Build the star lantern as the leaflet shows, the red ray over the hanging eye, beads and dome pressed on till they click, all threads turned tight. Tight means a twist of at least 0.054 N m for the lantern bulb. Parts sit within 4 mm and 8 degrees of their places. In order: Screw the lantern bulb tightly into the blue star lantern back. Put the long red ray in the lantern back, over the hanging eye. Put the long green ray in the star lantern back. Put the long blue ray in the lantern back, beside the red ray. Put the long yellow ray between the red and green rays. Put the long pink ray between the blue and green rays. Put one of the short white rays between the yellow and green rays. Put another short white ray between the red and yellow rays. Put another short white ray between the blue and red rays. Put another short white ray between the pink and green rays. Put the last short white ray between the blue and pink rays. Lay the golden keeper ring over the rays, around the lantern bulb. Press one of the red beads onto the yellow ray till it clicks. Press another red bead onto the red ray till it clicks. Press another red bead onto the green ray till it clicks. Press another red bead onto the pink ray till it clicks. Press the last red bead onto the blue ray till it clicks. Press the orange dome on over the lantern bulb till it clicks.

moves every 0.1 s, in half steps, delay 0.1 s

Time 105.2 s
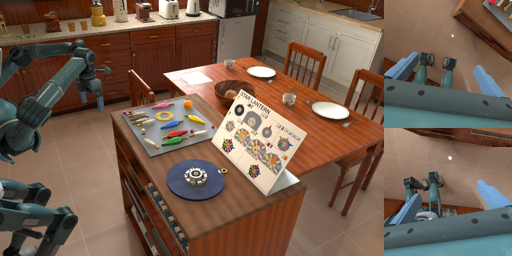C534 R399660527500600501576501435110e376628460 L366680609501600500576499435110e292639611

hold
B501499499
B503497495
B505493491
B508489486
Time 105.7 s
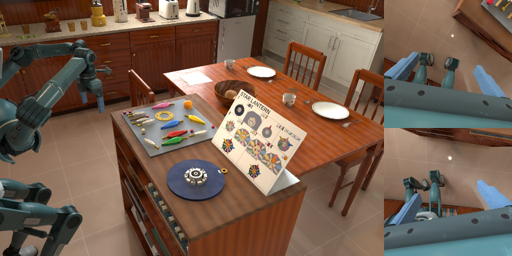C534 R401660525500600501575501434110e377628458 L369680608501600500575499434110e295639610

B511486482
B514483478
B516480474
B517477470
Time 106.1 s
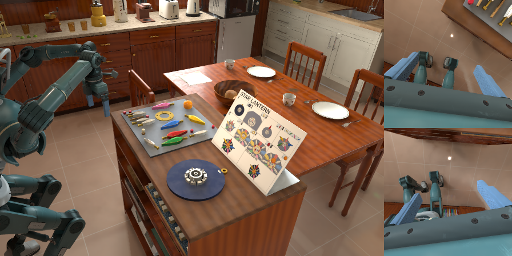C534 R411660517500600501571501429110e382628452 L384680602501600500571499429110e310639609

B519474466
B522471463
B524469460
B524467457
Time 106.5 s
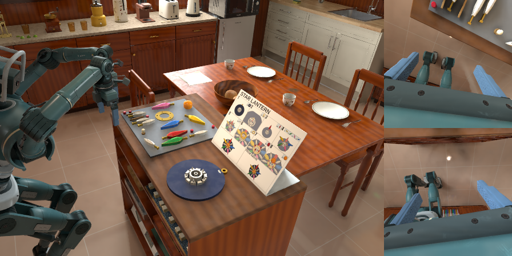C534 R425660500500600501562501422110e389628439 L409680588501600500562499422110e336639603

B525465455
B527464453
B528463452
B528462451
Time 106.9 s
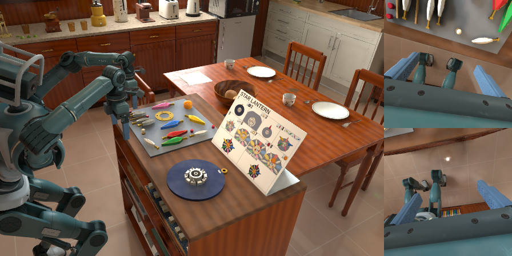C534 R441660478500600501550501414110e396628422 L437680567500600500550499414110e367639592

B529461450
B529460449
B529460449
B528461450
